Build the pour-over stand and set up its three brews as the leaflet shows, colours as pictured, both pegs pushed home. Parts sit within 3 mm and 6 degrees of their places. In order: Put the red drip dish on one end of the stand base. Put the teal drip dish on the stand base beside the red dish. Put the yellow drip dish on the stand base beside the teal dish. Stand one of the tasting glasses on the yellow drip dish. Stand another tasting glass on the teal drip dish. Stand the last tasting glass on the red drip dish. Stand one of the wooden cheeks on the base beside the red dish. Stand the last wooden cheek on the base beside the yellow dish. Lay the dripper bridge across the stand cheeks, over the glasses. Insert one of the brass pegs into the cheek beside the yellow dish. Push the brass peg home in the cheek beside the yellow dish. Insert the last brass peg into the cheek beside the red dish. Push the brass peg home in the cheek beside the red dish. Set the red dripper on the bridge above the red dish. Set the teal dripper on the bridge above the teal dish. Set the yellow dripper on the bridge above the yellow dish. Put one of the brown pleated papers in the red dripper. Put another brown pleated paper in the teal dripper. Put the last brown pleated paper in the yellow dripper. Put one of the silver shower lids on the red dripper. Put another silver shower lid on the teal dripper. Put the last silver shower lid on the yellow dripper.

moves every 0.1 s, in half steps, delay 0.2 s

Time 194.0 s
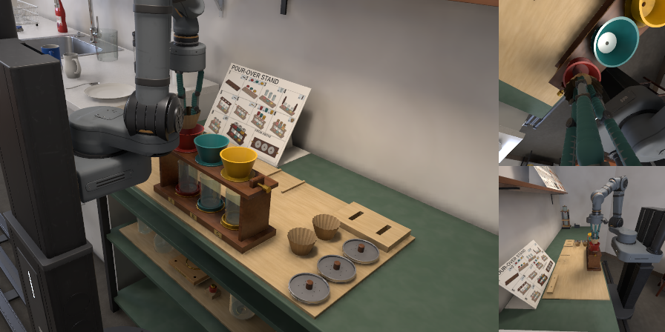C527 R459610537499600500562500422024e452515483

R502558499
R502564499
R500552500502500500500
R498536500
R500522498
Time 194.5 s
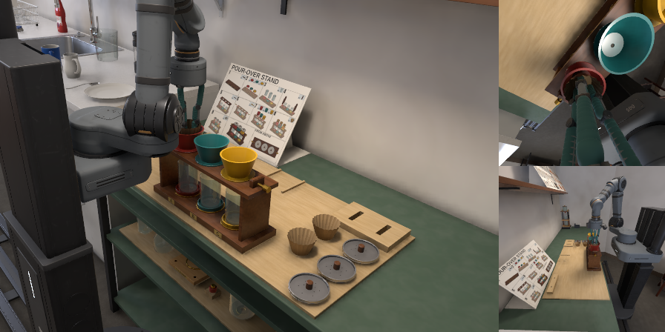C527 R460621537499600499562500422024e452515488

hold
hold
hold
hold
R500500500500500500490
R500500502500500500490
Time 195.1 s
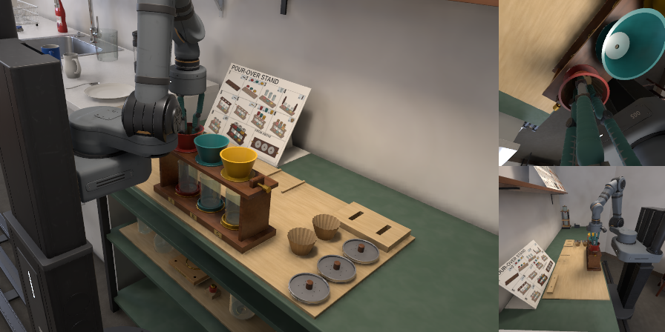C527 R460625536499600500562501422024e452516490

R500500500500500500490
R500500500
hold
hold
R500468500
R503434497500500500495
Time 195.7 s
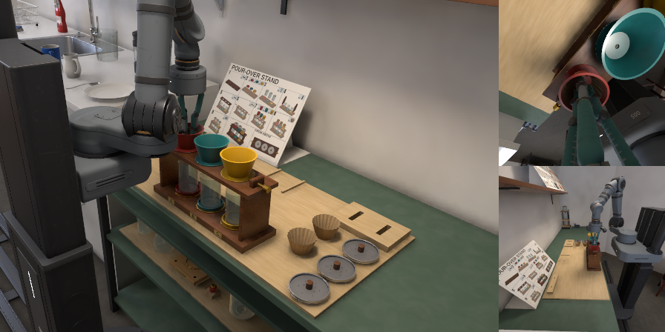C527 R460625536499600500562501422014e452516490

R523424483500496500500
R545434468500494500500
R567460453498490500500
R581488439498488500500
R586502435498486500500
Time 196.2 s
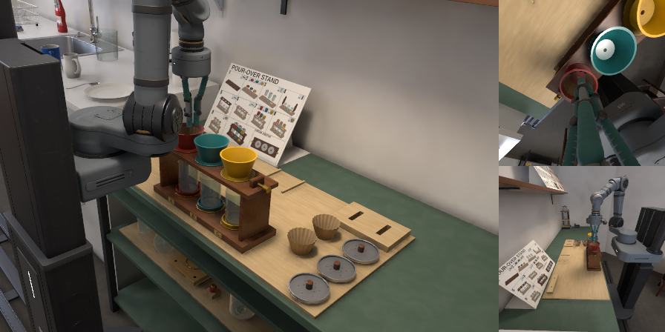C527 R464611533499600501564502423009e451514480

R588504433499486498500
R590504434499486498500
R588504433499486498500
R588504433499486498500
R588504433499486498500
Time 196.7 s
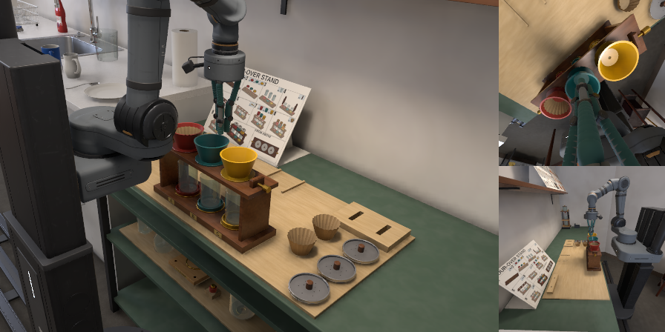C527 R487610517498600501573502432009e452515475

R588504433499486498500
R588506433499486498500
R588506433499486498500
R588506433499486498500e555524487
R588512435499484498500
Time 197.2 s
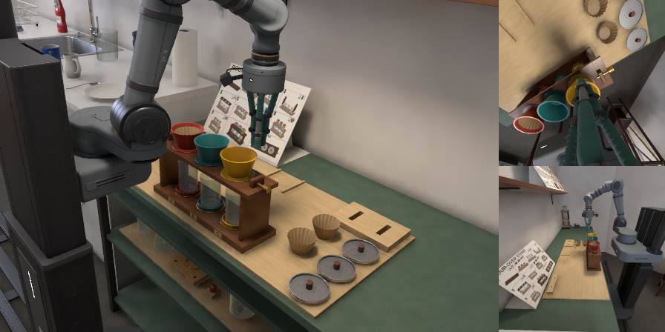C527 R510611500498600501581502442009e462517475

R584524436499482498500
R576544442499486498500
R563566454499492498500
R545586468
R528598480499498496500
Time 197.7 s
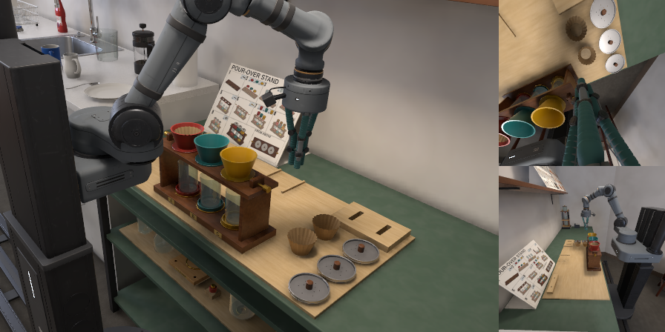C527 R531614485498600501588502453009e480525472

R513604491
R503604497
R500596500e529546499
R500582502
R498558500
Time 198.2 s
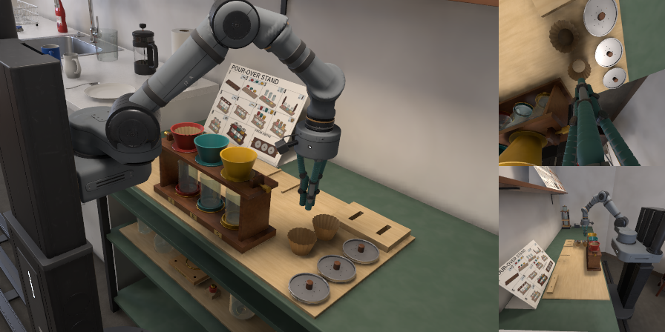C527 R540642479498600500589502455009e493535471

R498538500
R500520502
R500510502
R500504500
hold
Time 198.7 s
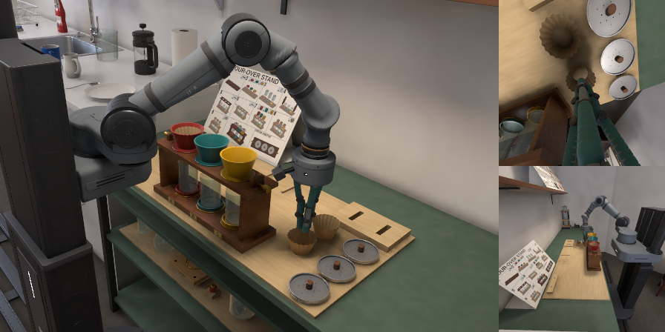C527 R540656479499600500589501455009e497543472

R500502500
hold
hold
hold
R498526500
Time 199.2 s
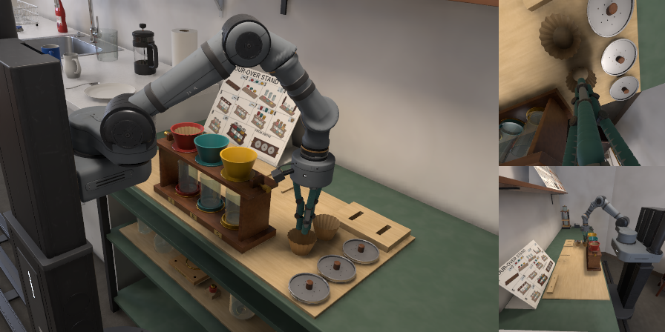C527 R539657479499600500589501455009e497543472

R498550501
R498558501
R500548500500500498516
R498528500
hold
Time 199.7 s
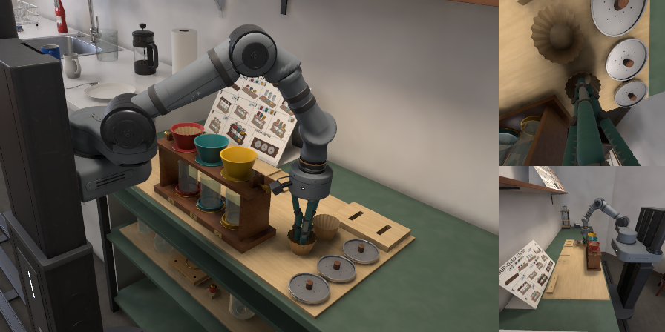C527 R539666479499600500589501455009e501548472

hold
hold
hold
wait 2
R500466500
R502430500
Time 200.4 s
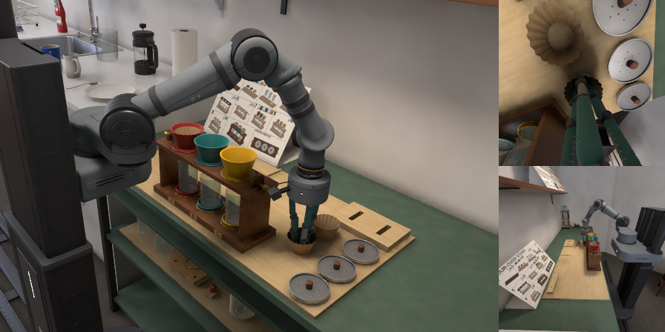C527 R539669479500600500589500455024e501550472

R500404500
R500396500500500502500
R500390500
R500390500
R500390500
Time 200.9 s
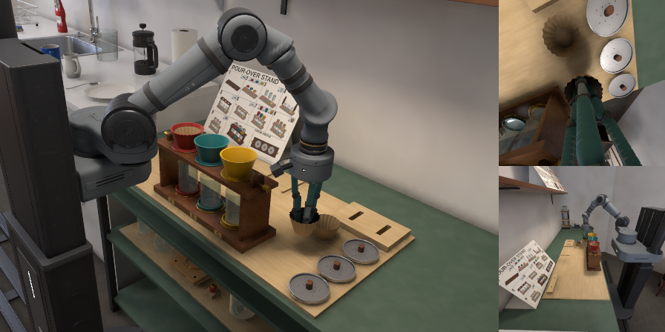C527 R539650479500600500589500455024e494539471

R500390500e466468498
R499392504e467474498
R492392506
R475398519
R456410530
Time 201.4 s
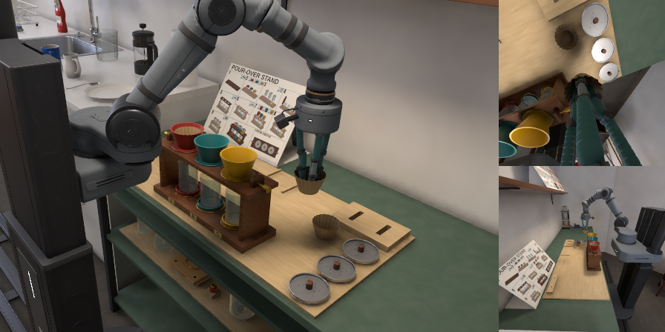C527 R539621479500600500589500455024e484528470

R434436544
R419460552
R412482559
R407496562
R404504563
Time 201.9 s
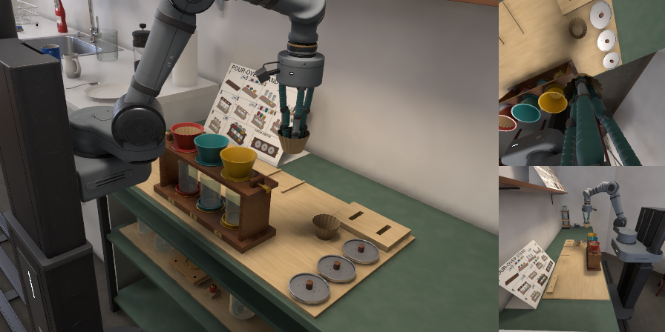C527 R525600488501600500589500455024e469519472

R404506563
R407506562
R407508562
R407508562
R407508562
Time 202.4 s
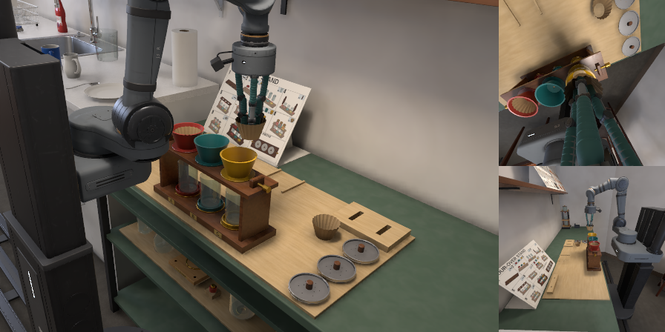C527 R500601503501600500589499455024e452514472

R422518551
R442530537
R468532521
R488526507
R498518501
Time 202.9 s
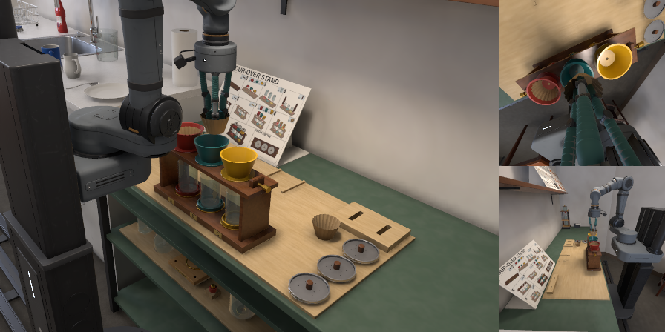C527 R479605517501600499589499455024e448514471

R500512500502500500500
R500508500
hold
hold
hold
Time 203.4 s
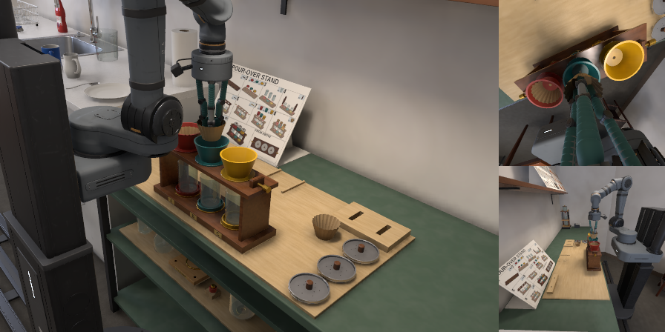C527 R478610518500600500589500455024e448514472

R500530500
R502558500
R500566500
R500554500
R499538498
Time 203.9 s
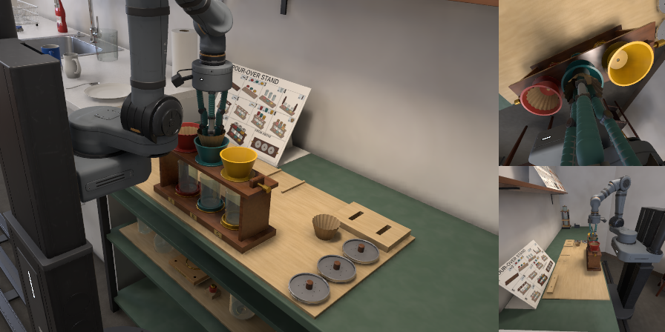C527 R478618518499600500589500455024e450514475

R500522498
R500510500
R500502500
hold
hold
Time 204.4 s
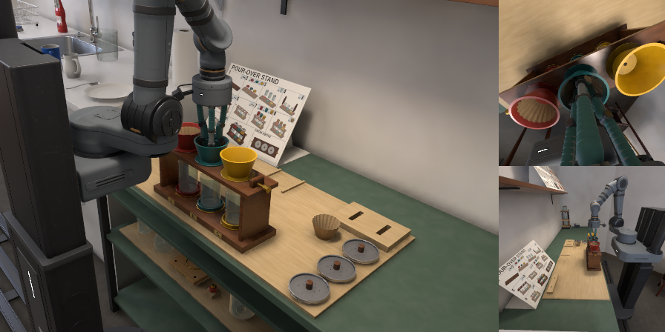C527 R478625518500600500589500455024e453514479

R500500500500500500490
R500500500500500500490
R500500500500500500490
hold
hold
hold
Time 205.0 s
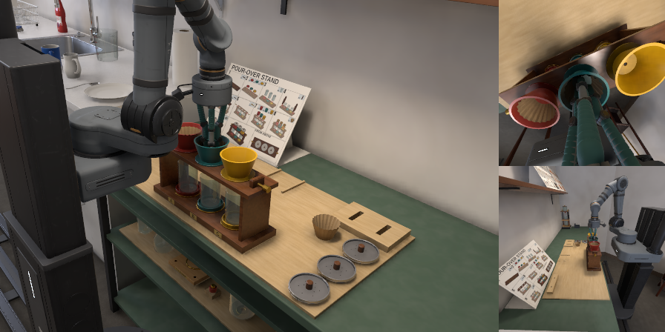C527 R478625518500600500589500455013e453514479

R500468500
R502434500
R515414496
R533416490500500500497
R564450483498504501500
R589490474498506501500
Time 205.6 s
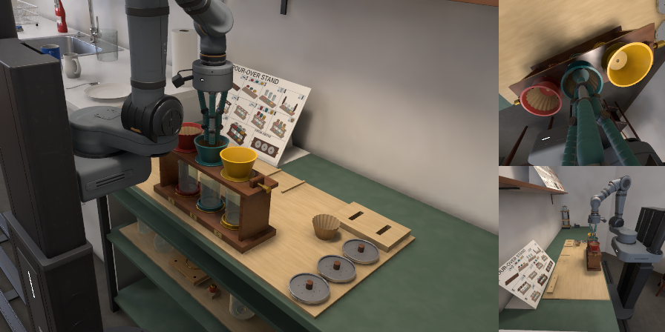C527 R478616518500600501589500455013e449514473

R601518473498508500500e553510527
R602530471499508498500
R598534468499506498500
R599534473500506498500
R599534473500506498500
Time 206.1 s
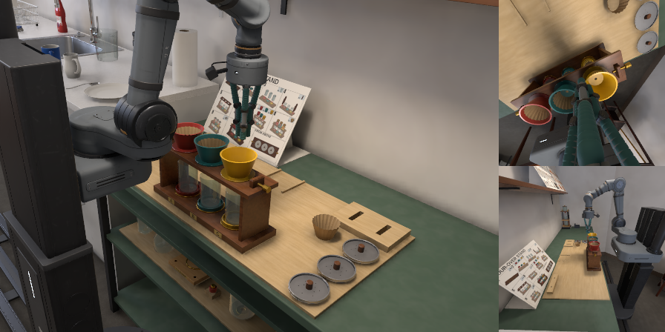C527 R501610512498600500587501451010e459516478

R600534471499506496500
R600534471499506496500
R599534473499506498500
R599536473500506498500
R597542472501508496500
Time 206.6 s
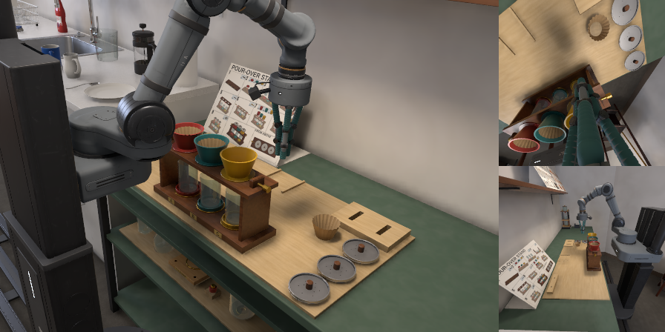C527 R527619505498600500584502446010e479523483

R587554474499508496500
R577568478499506496500
R561584486
R544594488e548562497
R524590494e533556498
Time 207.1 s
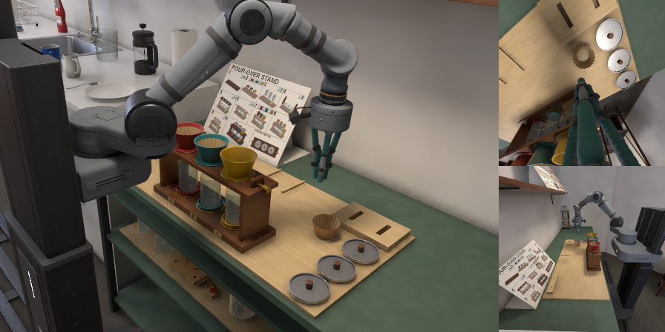C527 R549630499498600500581502441010e500537485

R509580496
R502556500
R502536500
R502520500
R500512500
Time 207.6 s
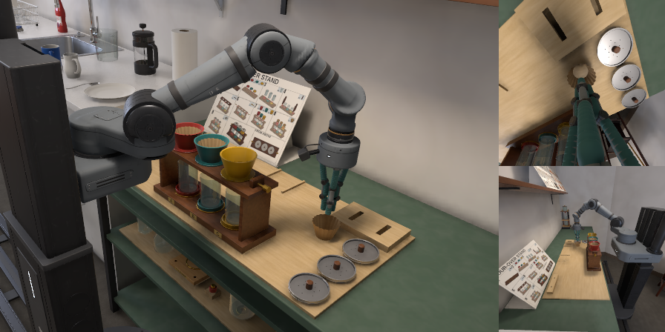C527 R557654497499600500581501441010e509550485

R500504500
R500502500
hold
hold
hold
R499526498
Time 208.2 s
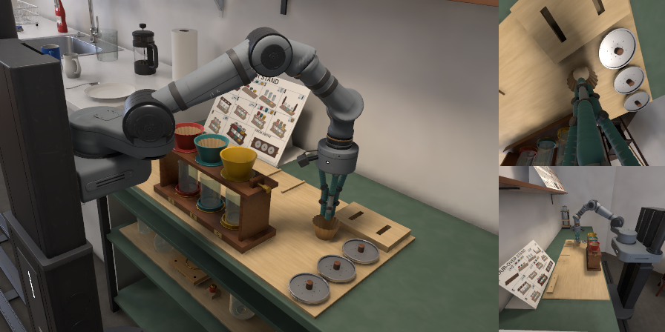C527 R557657497500600500581500441010e510551485

R499550496
R499556498
R500546498500502500515
R500526500
R500508500
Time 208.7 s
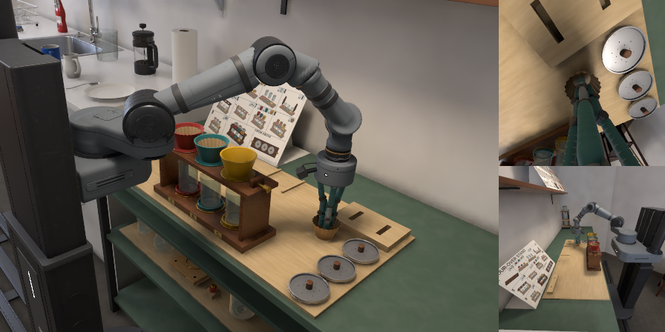C527 R557666497499600500580501441010e512556486

hold
hold
hold
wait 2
R500468500
R500432500
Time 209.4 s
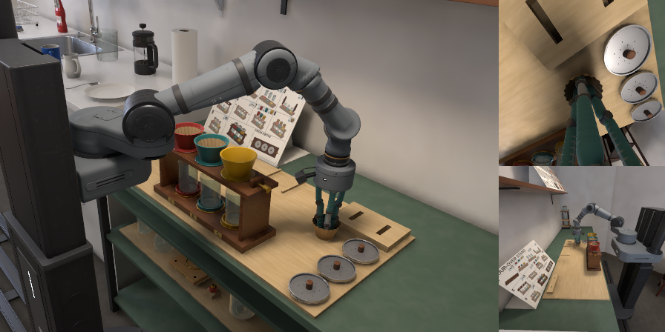C527 R557669497500600500580500440024e513558486

R500404500
R500396500
R496394501
R487396501
R471398501
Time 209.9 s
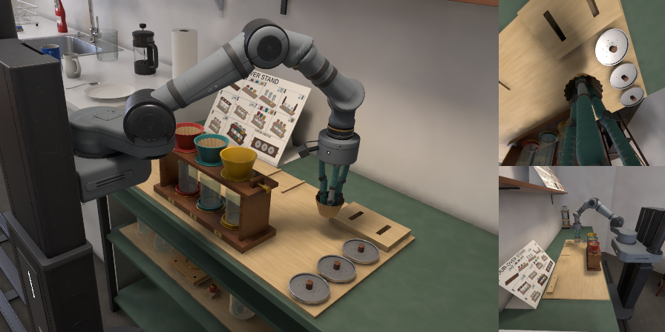C527 R557647496500600500580500440024e508547485

R456402502e445448489
R439412504
R425424502
R412438505
R406446506
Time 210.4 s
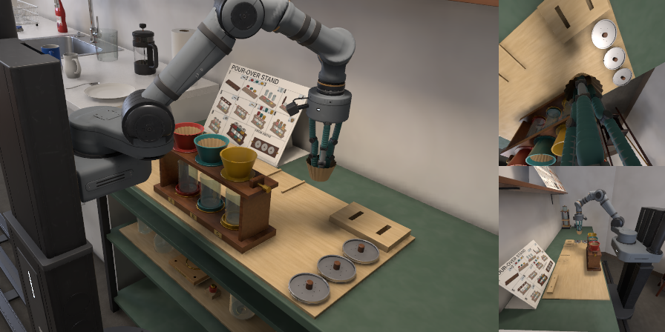C527 R546622497501600500580500440024e494532482

R402450505
R400450504
R400452504
R402454505
R400456504
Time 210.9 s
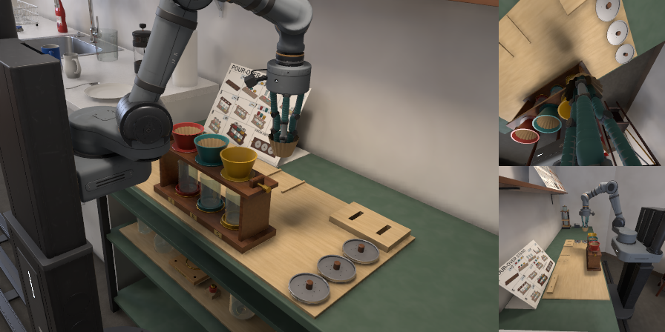C527 R520608498501600500580499440024e470519477

R404466505
R427504505
R456544504
R481550502
R494534501
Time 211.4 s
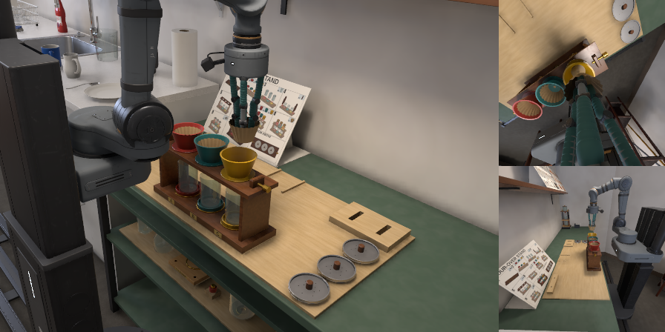C527 R498602498501600500580499440024e449514470

R498518500
R500510500
R500506500
hold
hold
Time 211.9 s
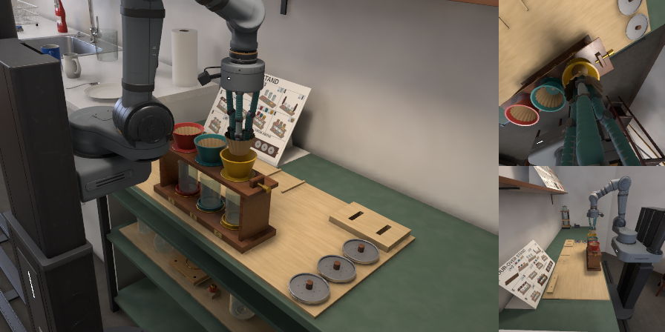C527 R496609498499600500580500440024e450514470

R500500500
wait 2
R500532502
R500560502
R500566502
R500554500
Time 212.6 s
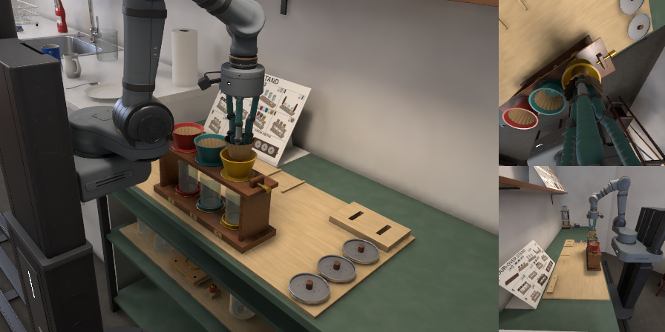C527 R496614499499600500580500440024e451514471

R498536500
R498520500
R500510500
hold
hold
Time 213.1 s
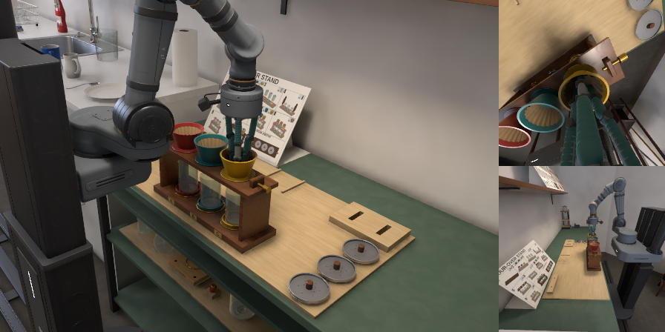C527 R496625499499600500580500440024e457515475

R500500500500500500490
R500500500500500500490
R500500500500500500490
R500500500500500500494
hold
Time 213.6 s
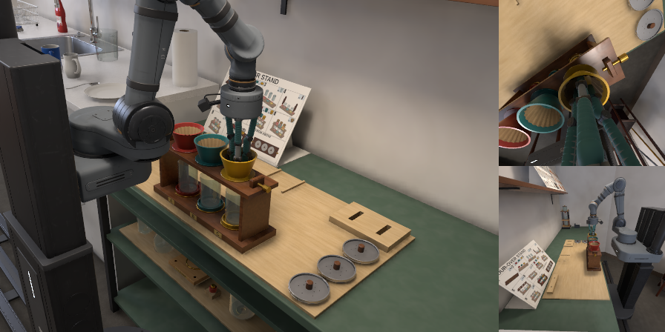C527 R496625499499600500580500440015e457515475

hold
R500466500
R503432497
R512414484
R522420468500502502522
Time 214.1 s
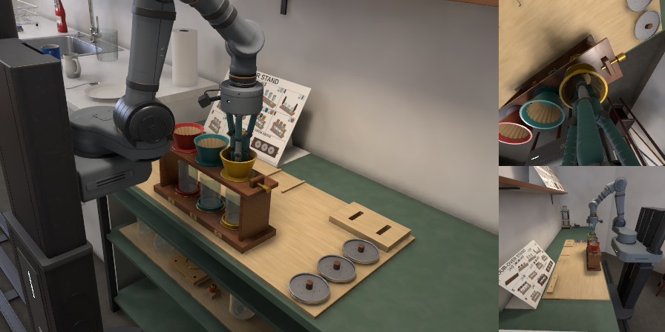C527 R496620499500600500580500440013e456515474

R542458446500508502500
R557502425500516502500
R562530416498518501500e547512485
R562540416498516500500
R559542418499514498500
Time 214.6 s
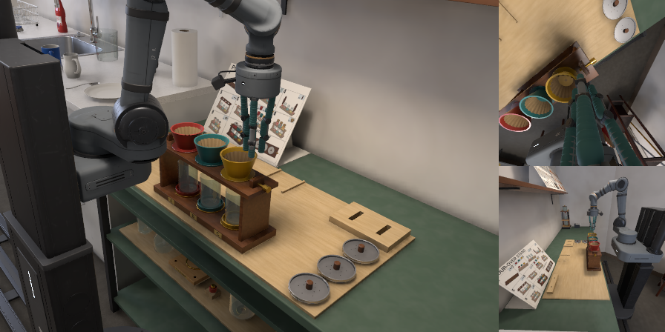C527 R506609486498600501575502434031e454515469

R561542418499514498500
R561544418499514498500
R561544418499516498500
R561544418499516498500
R561548420499516498500
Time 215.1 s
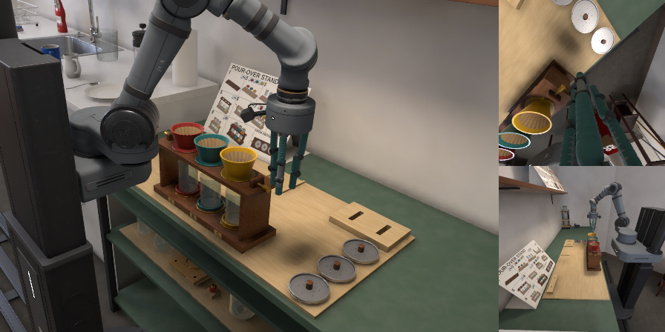C527 R523621465498600500566502425035e470520464

R554562429499516498500
R546574437499514498500
R537586451
R527594465
R515594481
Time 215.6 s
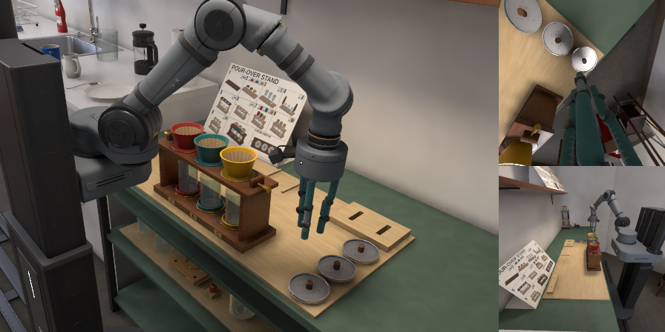C527 R537637446498600501555502417035e488532455

R506582491e526546486
R500560498
R500536500
R500520500
R500512500
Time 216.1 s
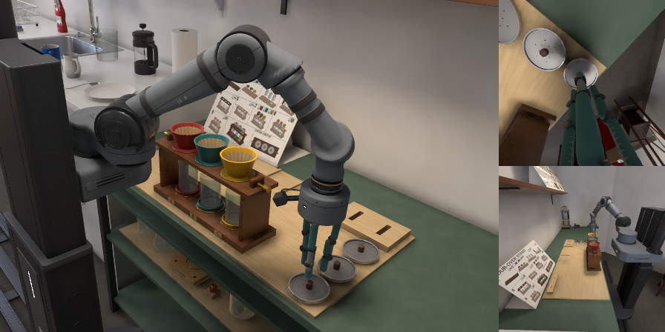C527 R540658442498600500555501417035e498545450

R500506500
R500502500
hold
hold
R500522500
R500542500500502498474
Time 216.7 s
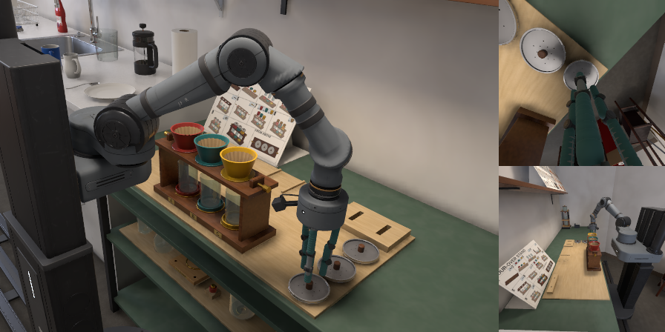C527 R540660442499600500555501417035e498546450

R500548500
R500540500
R500524500
hold
hold
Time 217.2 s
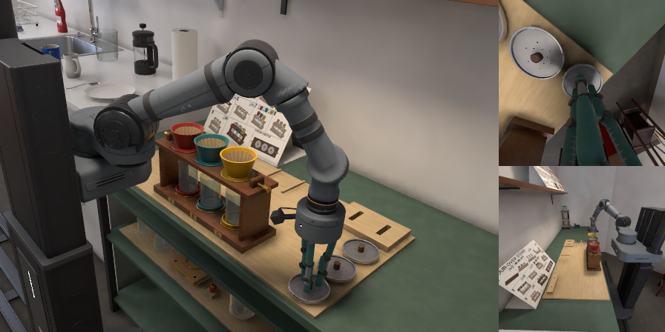C527 R540669442500600500554500416021e502552449

R500466500
R500428500
R500400500
R498390500
R500388500
